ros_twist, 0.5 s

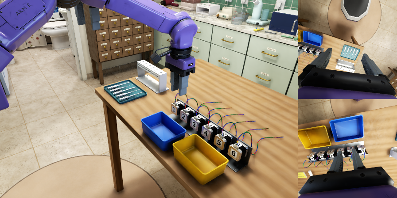R 598 -387 192, 2 0 -100, 13 99 0, 30. L 463 -60 381, 0 0 -100, 0 100 0, 94. Camera 59 -841 578, 57 64 -52, 74 -67 -1

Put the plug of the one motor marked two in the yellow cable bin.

right_twist: {linear: {x: 0.061, y: 0.001, z: -0.136}, angular: {x: 0.00, y: 0.01, z: -0.01}}
right_gripper: {position: 0.030}
left_twist: {linear: {x: 0.000, y: 0.000, z: 0.000}, angular: {x: 0.00, y: 0.00, z: 0.00}}
left_gripper: {position: 0.094}
